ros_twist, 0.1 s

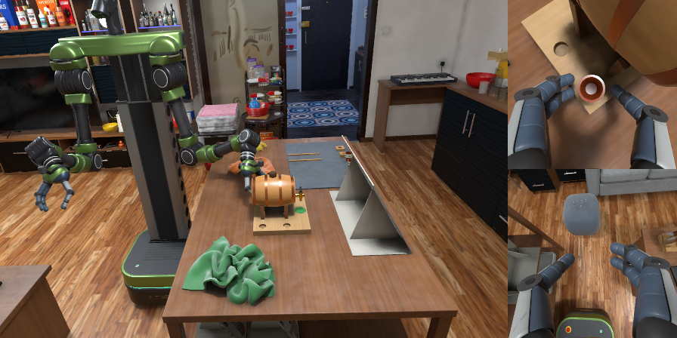R 606 -118 961, 68 6 -73, 7 -100 -2, 52, tips 0 -35 146, 12 34 147, -12 34 147. L 383 615 854, 33 41 -85, 75 -66 -2, 52, tips 0 35 145, 12 -34 146, -12 -34 146. Base. Camera 1567 661 1552, -89 -5 -44, -3 100 -6

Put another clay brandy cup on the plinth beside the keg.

right_twist: {linear: {x: 0.000, y: 0.000, z: 0.000}, angular: {x: 0.00, y: 0.00, z: 0.00}}
right_gripper: {position: 0.052}
right_thumb: {thumb_x: 0.000, thumb_y: 0.000, thumb_z: 0.000}
right_index: {index_x: 0.000, index_y: 0.000, index_z: 0.000}
right_middle: {middle_x: 0.000, middle_y: 0.000, middle_z: 0.000}
left_twist: {linear: {x: -0.014, y: -0.009, z: 0.093}, angular: {x: 0.00, y: 0.00, z: 0.00}}
left_gripper: {position: 0.052}
left_thumb: {thumb_x: 0.000, thumb_y: 0.000, thumb_z: 0.000}
left_index: {index_x: 0.000, index_y: 0.000, index_z: 0.000}
left_middle: {middle_x: 0.000, middle_y: 0.000, middle_z: 0.000}
cmd_vel: {linear: {x: 0.000, y: 0.000}, angular: {z: 0.00}}
